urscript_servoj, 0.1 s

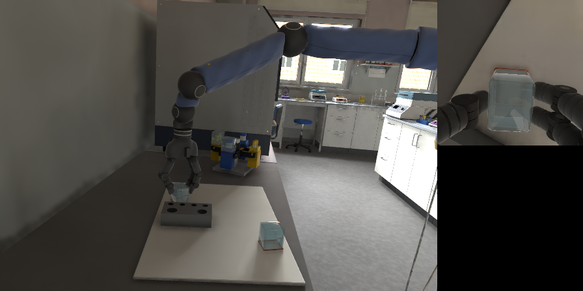R joints 94 18 -126 57 -61 21 -75, 992 -223 64, 0 0 -100, -87 -48 0, 41, tips 0 -32 176, 15 32 177, -15 32 178. Torso joints 821. Base. Camera 934 781 463, -6 -97 -24, -100 5 7
servoj([1.6469, 0.3071, -2.2068, 0.9994, -1.0657, 0.3721, -1.3075])
rq_move(186)
set_thumb([0.000, -0.032, 0.176])
set_index([0.015, 0.032, 0.177])
set_middle([-0.015, 0.032, 0.178])
set_torso([0.821])
set_base([0.000, 0.000, 0.0000])

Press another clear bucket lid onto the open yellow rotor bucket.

rq_move(211)
set_thumb([0.000, -0.010, 0.168])
set_index([0.015, 0.015, 0.173])
set_middle([-0.015, 0.013, 0.172])
